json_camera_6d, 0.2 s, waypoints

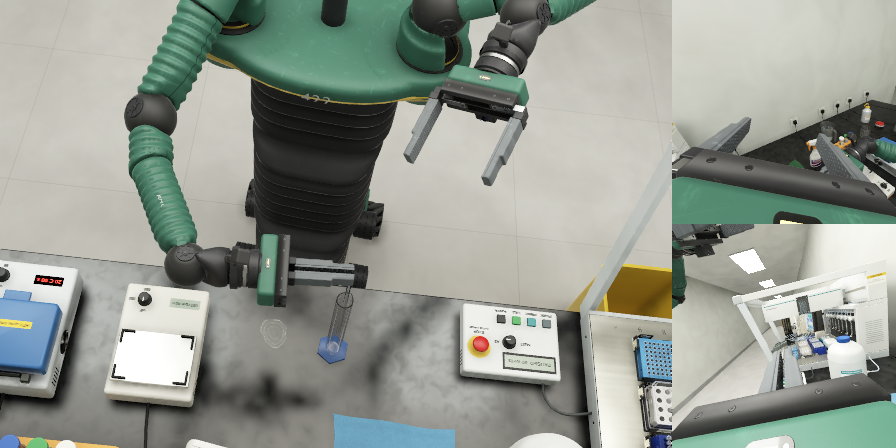R 17 84 1278, 100 7 7, -3 87 -50, 6. L 158 -84 1075, -46 85 -25, -81 -29 50, 110. Camera 1503, 9 -49 -87
{"right": {"position": [0.017, 0.084, 1.278], "rotation": [0.093, -0.491, -0.866, -0.026, 0.868, -0.495], "gripper": 0.006}, "left": {"position": [0.158, -0.084, 1.075], "rotation": [-0.353, -0.436, -0.828, -0.814, -0.293, 0.501], "gripper": 0.110}}

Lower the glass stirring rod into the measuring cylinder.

{"right": {"position": [0.010, 0.119, 1.340], "rotation": [0.100, -0.485, -0.869, -0.036, 0.871, -0.490], "gripper": 0.000}, "left": {"position": [0.158, -0.085, 1.075], "rotation": [-0.353, -0.437, -0.827, -0.814, -0.292, 0.502], "gripper": 0.110}}
